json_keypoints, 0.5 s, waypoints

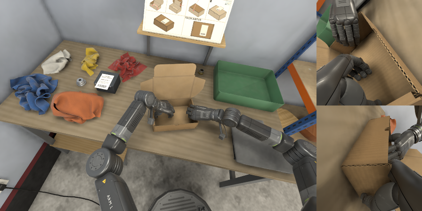R 595 -88 25, 66 5 -75, 4 99 11, 5, tips 18 35 123, 21 54 124, 5 56 125, -13 58 121, -28 59 109. L 600 79 18, 13 1 -99, 2 100 1, 57, tips 15 -11 125, 21 -83 125, 4 -83 125, -12 -83 121, -28 -85 109. Base. Camera 211 214 734, 54 -14 -83, -16 -99 6
{"right": {"points": [515.7, -94.2, 115.3, 594.1, -100.0, 23.8, 595.2, -75.3, 26.5], "thumb": [17.7, 35.1, 122.7], "index": [21.0, 54.3, 124.0], "middle": [4.5, 55.5, 124.8], "ring": [-12.8, 57.6, 121.2], "little": [-27.6, 58.6, 109.0]}, "left": {"points": [585.0, 78.4, 137.3, 601.1, 117.8, 18.7, 599.5, 40.7, 17.9], "thumb": [14.9, -10.7, 124.5], "index": [21.1, -82.8, 124.7], "middle": [4.1, -82.9, 125.3], "ring": [-12.3, -83.0, 121.4], "little": [-27.6, -84.6, 109.3]}, "base": [0.0, 0.0, 0.000]}

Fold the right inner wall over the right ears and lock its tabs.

{"right": {"points": [507.5, -92.6, 92.3, 594.1, -99.1, 8.9, 594.9, -79.0, 10.6], "thumb": [16.3, 41.3, 120.7], "index": [20.8, 51.5, 122.9], "middle": [4.5, 51.7, 123.2], "ring": [-12.7, 56.5, 121.1], "little": [-27.6, 57.5, 109.0]}, "left": {"points": [584.4, 79.1, 129.1, 600.2, 119.8, 11.4, 598.4, 45.9, 8.8], "thumb": [14.8, -10.7, 124.5], "index": [22.1, -75.7, 125.7], "middle": [4.0, -82.8, 125.2], "ring": [-12.3, -83.1, 121.4], "little": [-27.7, -84.7, 109.3]}}
